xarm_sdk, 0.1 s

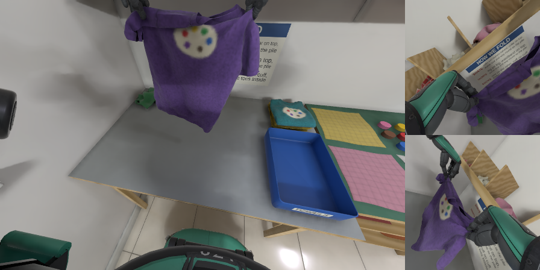R 551 -36 483, 19 20 -96, 62 73 28, 0, tips 15 38 125, 21 51 126, 3 48 126, -13 47 122, -28 49 110. L 549 224 480, 33 -3 -94, -94 7 -33, 0, tips 16 -37 125, 22 -51 126, 4 -52 126, -13 -47 122, -28 -49 109. Base. Head 9 43. Camera 128 12 528, 64 11 -76, 15 -99 -2
right.set_servo_cartesian([550.5, -36.1, 482.8, 163.8, 1.0, 139.5])
right.set_gripper_position(0)
right.move_thumb(14.8, 37.6, 125.3)
right.move_index(21.3, 50.7, 125.8)
right.move_middle(3.3, 47.9, 125.8)
right.move_ring(-12.7, 47.2, 121.8)
right.move_little(-27.8, 49.2, 109.5)
left.set_servo_cartesian([548.5, 224.0, 480.3, -160.7, -0.6, -94.3])
left.set_gripper_position(0)
left.move_thumb(15.5, -36.9, 124.9)
left.move_index(21.9, -51.1, 125.9)
left.move_middle(4.4, -51.7, 126.3)
left.move_ring(-12.7, -46.7, 121.8)
left.move_little(-27.5, -49.1, 109.3)
base.move(0.0, 0.0, 0.0)
head.move(8.7, 43.0)

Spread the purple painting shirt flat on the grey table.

right.set_servo_cartesian([582.4, -29.8, 467.6, 159.8, 1.2, 135.4])
right.move_thumb(19.2, 73.1, 107.8)
right.move_index(18.7, 29.9, 115.7)
right.move_middle(4.9, 38.9, 120.4)
right.move_little(-27.7, 49.2, 109.5)
left.set_servo_cartesian([581.8, 228.7, 454.6, -157.5, -0.9, -94.4])
left.move_thumb(18.8, -71.7, 108.2)
left.move_index(18.7, -30.6, 116.8)
left.move_middle(4.9, -41.2, 120.8)
left.move_ring(-12.7, -47.4, 121.8)
left.move_little(-27.6, -49.8, 109.3)
base.move(0.1, 0.0, 0.0)
head.move(8.5, 43.0)
